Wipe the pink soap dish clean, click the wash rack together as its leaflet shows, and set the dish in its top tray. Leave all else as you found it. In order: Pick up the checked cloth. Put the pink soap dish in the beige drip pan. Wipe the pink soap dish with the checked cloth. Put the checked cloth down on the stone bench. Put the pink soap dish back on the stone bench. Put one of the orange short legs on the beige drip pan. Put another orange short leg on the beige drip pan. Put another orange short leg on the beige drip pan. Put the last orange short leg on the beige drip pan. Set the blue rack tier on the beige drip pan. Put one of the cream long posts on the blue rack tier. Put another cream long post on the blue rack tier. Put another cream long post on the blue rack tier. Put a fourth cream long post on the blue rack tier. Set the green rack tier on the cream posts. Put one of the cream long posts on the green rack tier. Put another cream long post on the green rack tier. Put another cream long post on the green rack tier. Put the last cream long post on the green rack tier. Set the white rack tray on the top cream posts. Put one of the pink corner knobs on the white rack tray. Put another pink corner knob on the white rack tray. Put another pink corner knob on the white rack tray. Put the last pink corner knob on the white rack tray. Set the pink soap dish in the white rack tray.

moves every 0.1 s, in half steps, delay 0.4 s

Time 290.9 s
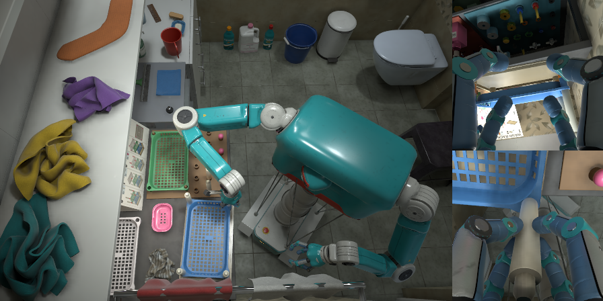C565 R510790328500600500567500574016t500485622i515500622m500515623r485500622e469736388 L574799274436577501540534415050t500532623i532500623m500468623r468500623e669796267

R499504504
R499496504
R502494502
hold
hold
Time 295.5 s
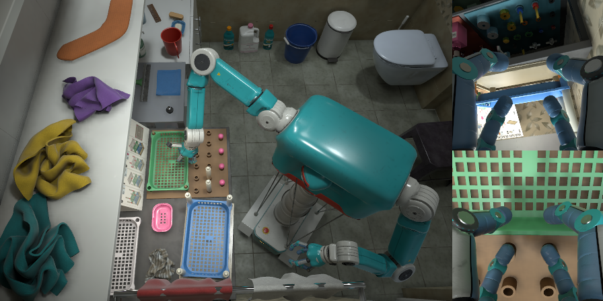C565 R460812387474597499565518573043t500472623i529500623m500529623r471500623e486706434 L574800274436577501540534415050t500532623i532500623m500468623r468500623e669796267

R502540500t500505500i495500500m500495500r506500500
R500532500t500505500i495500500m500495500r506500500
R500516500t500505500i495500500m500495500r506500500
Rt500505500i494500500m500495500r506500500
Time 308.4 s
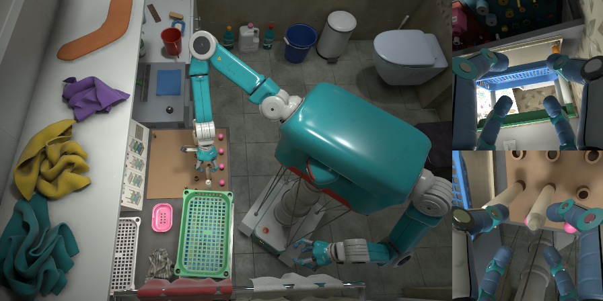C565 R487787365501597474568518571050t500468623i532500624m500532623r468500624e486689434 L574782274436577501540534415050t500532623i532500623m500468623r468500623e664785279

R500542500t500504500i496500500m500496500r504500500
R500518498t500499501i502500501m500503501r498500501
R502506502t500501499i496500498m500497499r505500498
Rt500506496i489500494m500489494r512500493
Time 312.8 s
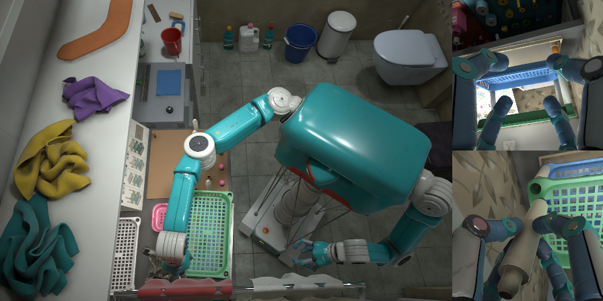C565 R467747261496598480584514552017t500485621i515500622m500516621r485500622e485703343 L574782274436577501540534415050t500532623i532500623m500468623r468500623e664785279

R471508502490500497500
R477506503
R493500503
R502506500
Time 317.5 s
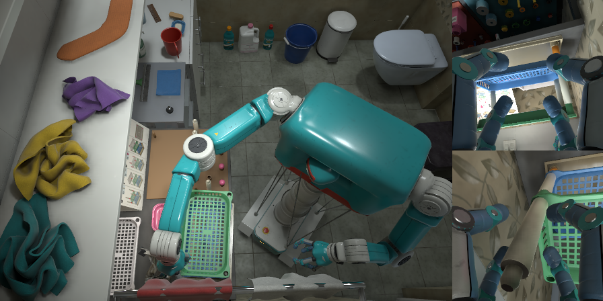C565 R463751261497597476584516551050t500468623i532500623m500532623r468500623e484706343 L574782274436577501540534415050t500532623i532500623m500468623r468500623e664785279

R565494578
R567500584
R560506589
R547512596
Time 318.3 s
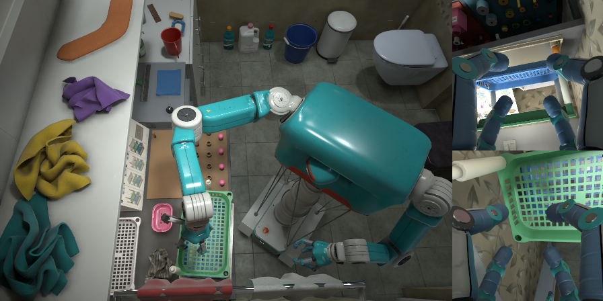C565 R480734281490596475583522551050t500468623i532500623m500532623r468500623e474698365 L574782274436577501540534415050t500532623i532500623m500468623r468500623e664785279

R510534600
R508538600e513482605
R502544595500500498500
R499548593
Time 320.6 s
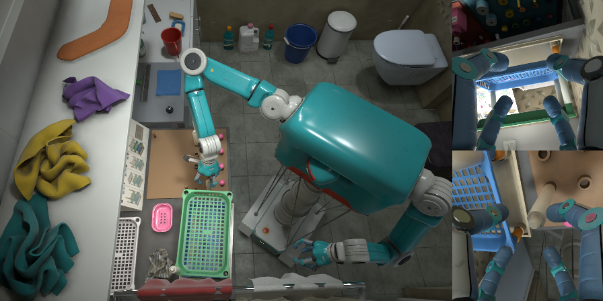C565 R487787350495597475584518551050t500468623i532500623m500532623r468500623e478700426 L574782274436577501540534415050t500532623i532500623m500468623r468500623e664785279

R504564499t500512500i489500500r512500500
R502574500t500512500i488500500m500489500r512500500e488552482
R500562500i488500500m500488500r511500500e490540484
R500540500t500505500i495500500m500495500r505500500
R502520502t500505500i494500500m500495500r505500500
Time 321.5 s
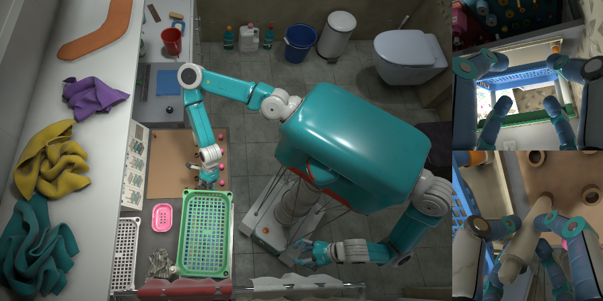C565 R488805350495597475584518551020t500483623i517500624m500517623r483500624e475713421 L574782274436577501540534415050t500532623i532500623m500468623r468500623e664785279

Rm500484492
Ri484500492m500485492
hold
R500492500
R500468500
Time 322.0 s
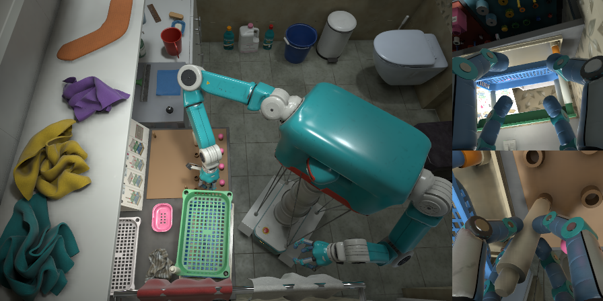C565 R488806350495597475584518551017t500485623i515500623m500516622r485500623e475714421 L574782274436577501540534415050t500532623i532500623m500468623r468500623e664785279

R500440500
R496418499
R492402497
R490396497
R490396497t500508496i487500493m500487494r514500493
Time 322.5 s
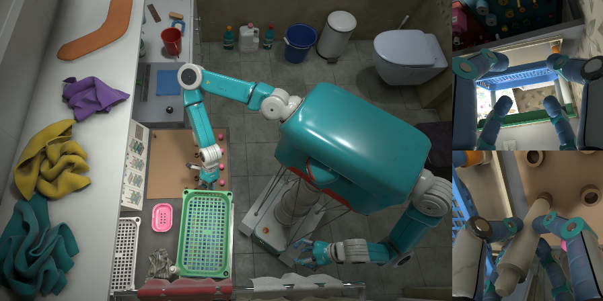C565 R488803350495597475584518551017t500485623i515500623m500516622r485500623e475712422 L574782274436577501540534415050t500532623i532500623m500468623r468500623e664785279

R494398499t500509495i485500492m500486493r515500492
R498396502t500507497i489500495m500490495r511500495
R502396502m500489495
R505398497i488500494r512500494
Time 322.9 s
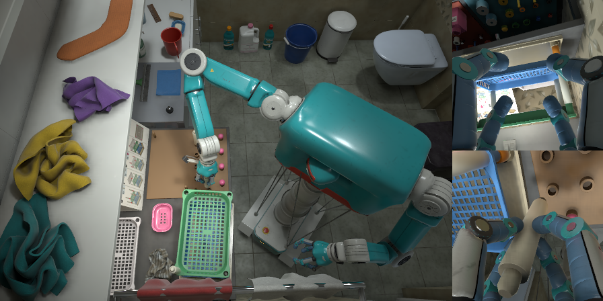C565 R486786349494597475584518551017t500485623i515500623m500516622r485500623e478699426 L574782274436577501540534415050t500532623i532500623m500468623r468500623e664785279

R509406477500498500500t500508496i486500493m500487494r514500493
R517420452500496500500t500510495i485500492m500485492r515500492
R523446427502494498500t500508495i486501493m500487493r514501493e444536423
R525470411502492498500t500507496i488501494m500488494r512501494e439544394
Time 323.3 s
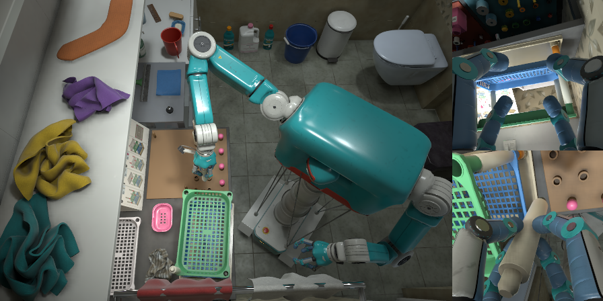C565 R485761349494597475584518551017t500485623i515500623m500516623r485500623e484687431 L574782274436577501540534415050t500532623i532500623m500468623r468500623e664785279

R528486403502492500500t500506497i489501495m500489495r511501495e447544379
R530494403502492500500i489501495
R530496401500492500500i489501495
R530498401500492500500
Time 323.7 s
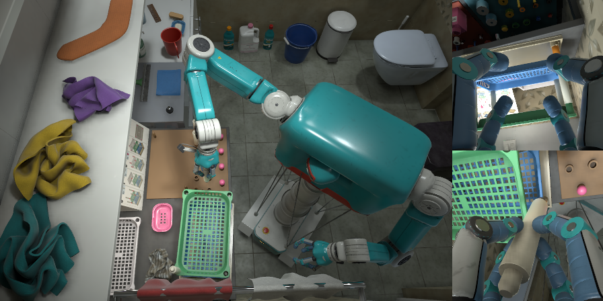C565 R488744339496597475583518553017t500485623i515500623m500516623r485500623e479690423 L574781275436577501540534415050t500532623i532500623m500468623r468500623e664785279

R528496403500492500500
R526496403500492500500
R525498400500492502500
R524502402502492500500t500507497i488501494r512501494
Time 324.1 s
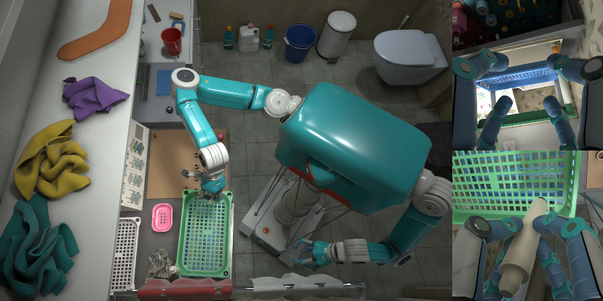C565 R494743317497597477579516559017t500485622i515500623m500516623r485500623e470698396 L574782274436577501540534415050t500532623i532500623m500468623r468500623e664784280

R525502400502492500500t500508496i486501493m500487493r514501493
R525504400500490500500t500510495i484501492m500485492r515501492
R524506402500490500500i484501491r516501491
R523508408500492500500i484501491r516501491
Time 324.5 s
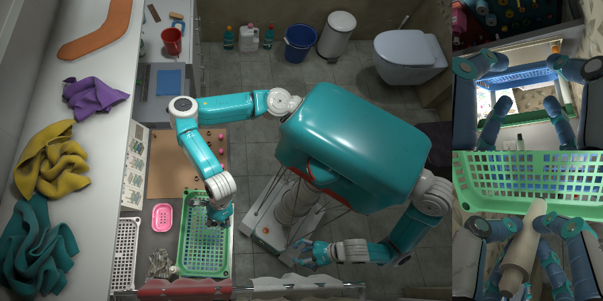C565 R500743295499597477575516564017t500485622i515500623m500516623r485500623e471702372 L574782274436577501540534415050t500532623i532500623m500468623r468500623e664784280

R519508422500494502500i484501492r516501492
R515506441500496502500
R508502471t500508496i486501493m500487493r513501493
R503498492t500506497i489501495m500489495r511501495
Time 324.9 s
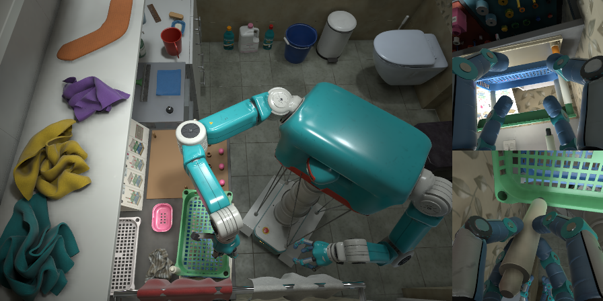C565 R505745273501598479571514569017t500485622i515500623m500516622r485500623e480704351 L574782274436577501540534415050t500532623i532500623m500468623r468500623e664784279

R502496502498500500500i489501495r511501495
Ri489501495r511501495
R500498502i488501494r511501495
R490504499498500498500
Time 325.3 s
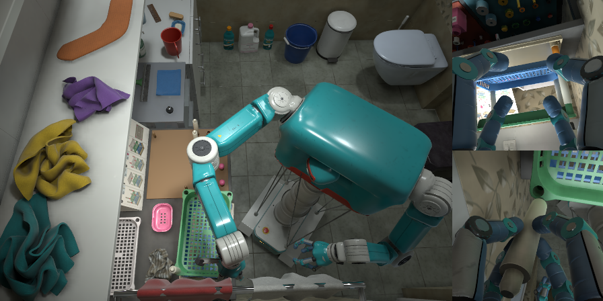C565 R508747260501598480568514572017t500485622i515500623m500516622r485500623e488704339 L574782274436577501540534415050t500532623i532500623m500468623r468500623e664784279

R480506497496500497500
R486504498498500498500
R496500499
R502508500
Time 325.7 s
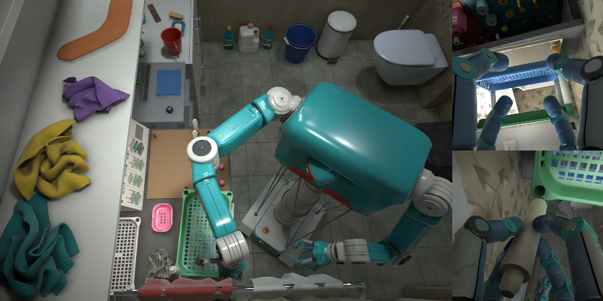C565 R508747260501598479568515572017t500485622i515500623m500516623r485500623e488704339 L574782274436577501540534415050t500532623i532500623m500468623r468500623e664784279

R502516502
R500520502
R500518502
R502510500
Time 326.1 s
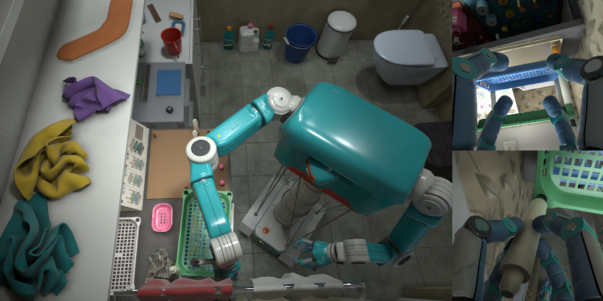C565 R505748259502598478568515571017t500485622i515500623m500516623r485500623e487705340 L574782274436577501540534415050t500532623i532500623m500468623r468500623e664784279

Ri488501494r511501495
R502496502i488501494r511501495
Ri488501494r511501494
Rt500509496i485501492m501486493r515501492
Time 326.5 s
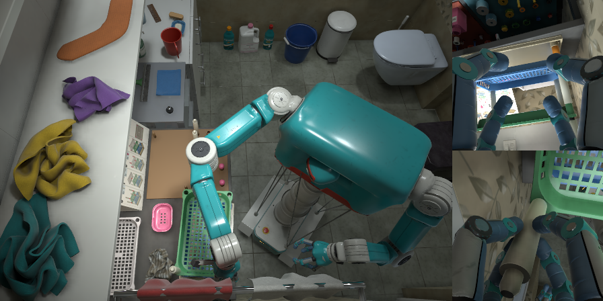C565 R505753259502598478568515571017t500485622i515500623m500516623r485500623e487708340 L574782274436577501540534415050t500532623i532500623m500468623r468500623e664784279

Rt500516491i475501484m500475485r525501484
Rt500522485i467501475m500468476r532501476
R500502502t500522485i467501474m500468475r533501475
R500508502i467501475r532501476
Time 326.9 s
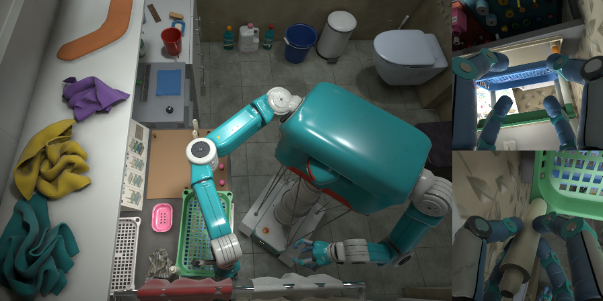C565 R505753259502598478568515571017t500485622i515500623m500516623r485500623e487708340 L574782274436577501540534415050t500532623i532500623m500468623r468500623e664784279

R500512502i468501475m500468476r532501476
R502514502t500523484i466501473m500467474r534501473
R500514502t500526481i463501468m500464469r537501468
Rt500528478i461501463m500461464r539501463
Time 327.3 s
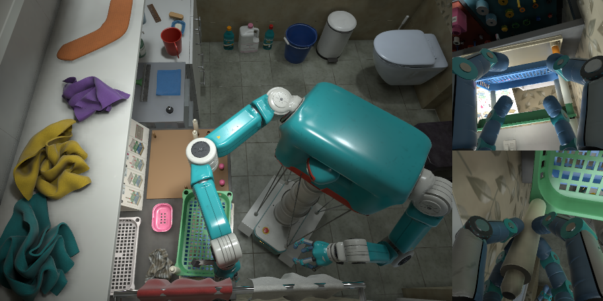C565 R505753259502598478568515571015t500486622i514500622m500515622r486500622e487708340 L574782274436577501540534415050t500532623i532500623m500468623r468500623e664784279

R500504502t500529477i460501461m500460462r540501461
R500494502i460501461r540501461
R500494500i460501461r540501461
hold
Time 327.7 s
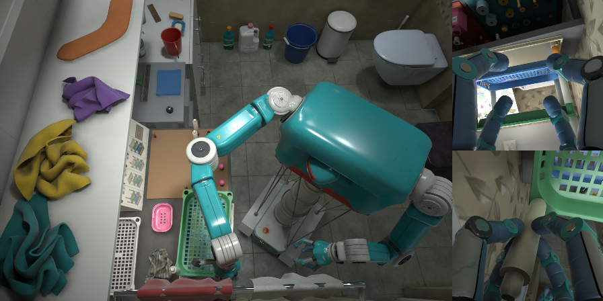C565 R505754259502597477568515571015t500486622i514500622m500515622r486500622e486709341 L574781275436577501540534415050t500532623i532500623m500468623r468500623e664784280

hold
hold
hold
R502496502
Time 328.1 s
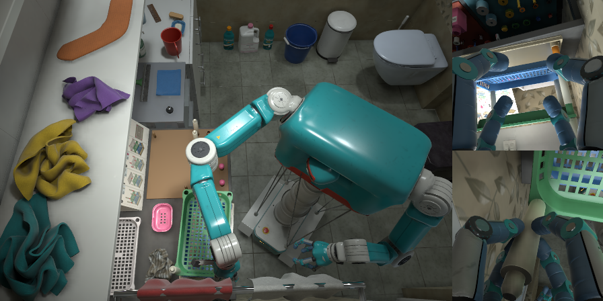C565 R505754259502598478568514571015t500487622i514500622m500515622r486500622e487708340 L574782274436577501540534415050t500532623i532500623m500468623r468500623e664784279

hold
R499500504
R499506504
R500510502
R500514502500500500500
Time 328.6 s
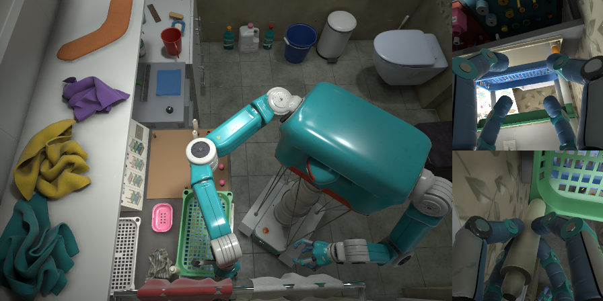C565 R505754259502598478568515572015t500487622i514500622m500515622r486500622e487708340 L574782274436577501540534415050t500532623i532500623m500468623r468500623e664784279

R500514502
hold
R500504502
R500496500
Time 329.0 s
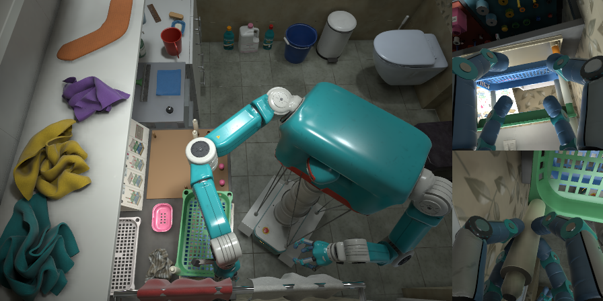C565 R505754259502597477568515571015t500487622i514500622m500515622r486500622e486708341 L574781275436577501540534415050t500532623i532500623m500468623r468500623e664784279

R500494500
hold
Ri460501462r540501462
Ri460501462r540501462
Rt500526481i464501469m500464469r537501469
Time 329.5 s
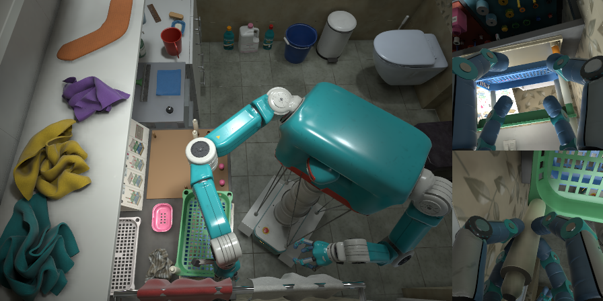C565 R505754260502597477568515571015t500487622i514500622m500515622r486500622e486709341 L574782274436577501540534415050t500532623i532500623m500468623r468500623e664784280

Rt500512494i482501490m500482490r518501490
Rt500499500i500500501m500500501r500500501
R502494502t500498500i501500500m500501500r499500500
Rt500497499i502500499m500502499r498500499
R500496502t500497499i503500499m500503499r497500499
Rt500489500i512500500m500511500r489500499
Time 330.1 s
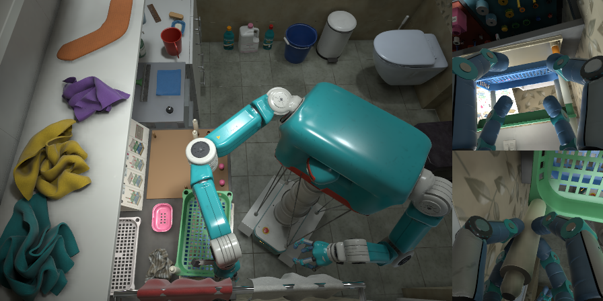C565 R505754259502598478568515572015t500486622i514500622m500515622r486500622e486708341 L574782274436577501540534415050t500532623i532500623m500468623r468500623e664784279

Rt500487501i515500501m500514501r483500500
Rt500489501r487500501
Rr493500501
hold
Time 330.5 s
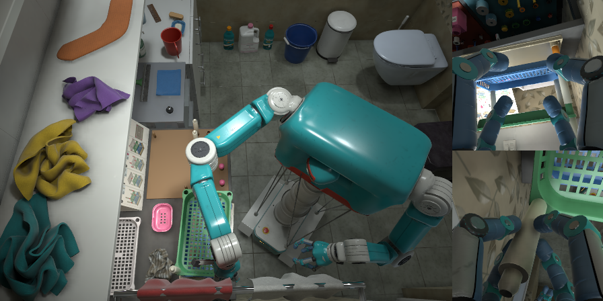C565 R505754259502597478568515572022t500482622i517500622m500518622r482500623e486708341 L574782274436577501540534415050t500532623i532500623m500468623r468500623e664784279

hold
R502498502t500499500
hold
R502498502
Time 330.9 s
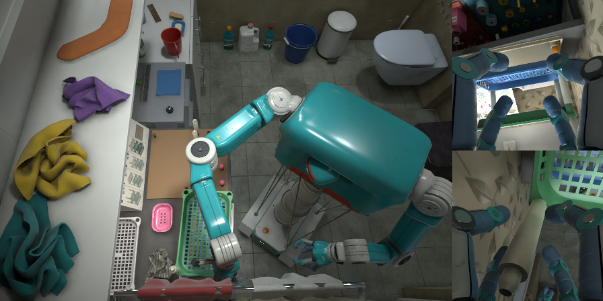C565 R505754259502597478568515571048t500469623i531500623m500531623r468500623e486708341 L574782274436577501540534415050t500532623i532500623m500468623r468500623e664784279

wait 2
R502468502
R501436504
R498412512
R494410525
R483438558502500500500
R471474591504500501500
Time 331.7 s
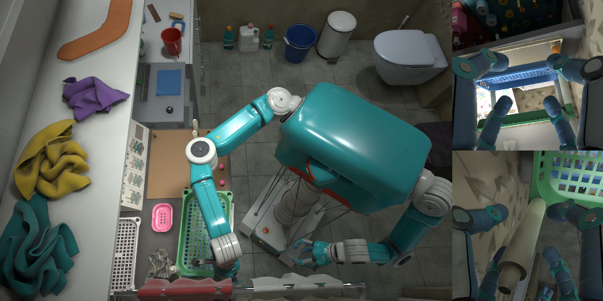C565 R505752260502597478568515571050t500468623i532500623m500532623r468500623e486707341 L574782274436577501540534415050t500532623i532500623m500468623r468500623e664784279

R462496606
R464500606504500501500
R467504604
R467508604506500501500
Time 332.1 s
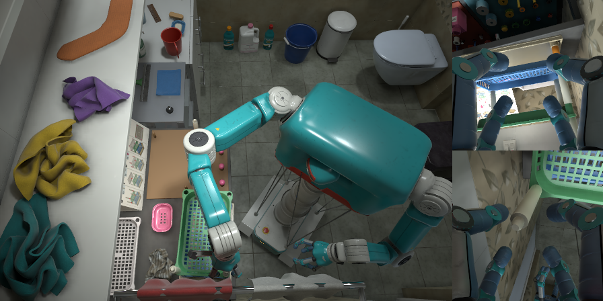C565 R503735266502598478568515571050t500468623i532500623m500532623r468500623e484699345 L574782274436577501540534415050t500532623i532500623m500468623r468500623e664784279

R466514606506498501500
R467518604506498501500
R467522602506500499500
R467526600508500499500
